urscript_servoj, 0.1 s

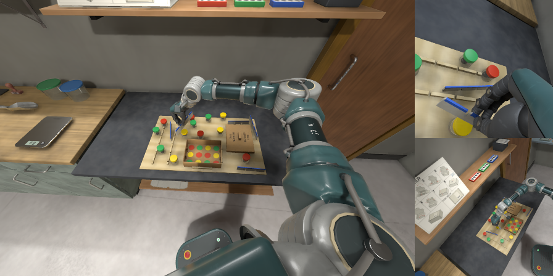R joints 85 40 -96 87 83 -49 7, 618 -82 114, -7 -5 -100, 74 66 -8, 0, tips 15 41 124, 24 52 126, 6 54 125, -10 41 57, -22 41 51. Torso joints 714. Base. Head -21 52. Camera 125 -30 608, 57 -22 -79, -36 -93 0
servoj([1.4893, 0.7005, -1.6725, 1.5213, 1.4480, -0.8537, 0.1300])
rq_move(255)
set_thumb([0.015, 0.041, 0.124])
set_index([0.024, 0.052, 0.126])
set_middle([0.006, 0.054, 0.125])
set_ring([-0.010, 0.041, 0.057])
set_little([-0.022, 0.041, 0.051])
set_torso([0.714])
set_base([0.000, 0.000, 0.0000])
set_head([-0.3669, 0.9063])

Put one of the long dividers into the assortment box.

servoj([1.5161, 0.7202, -1.7008, 1.6044, 1.3289, -0.9168, 0.4100])
rq_move(254)
set_thumb([0.017, 0.063, 0.115])
set_index([0.021, 0.041, 0.121])
set_middle([0.005, 0.043, 0.120])
set_ring([-0.011, 0.042, 0.056])
set_little([-0.022, 0.042, 0.051])
set_base([0.000, 0.000, -0.0001])
